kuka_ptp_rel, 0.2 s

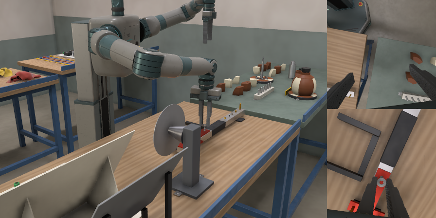R joints 86 43 -99 110 -97 80 -18, 562 -214 81, 0 0 -100, 100 -7 0, 20. L joints 112 68 -83 121 -68 109 -123, 447 377 370, 0 0 -100, 0 100 0, 128. Torso joints 767. Base. Camera 830 -1605 648, -30 89 -33, 95 31 -1

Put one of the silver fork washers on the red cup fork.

R: PTP_REL {A1 -0.87, A2 -0.29, A3 -0.29, A4 -0.37, A5 -0.88, A6 -0.62, A7 0.12}
R: GRIP(0.1)
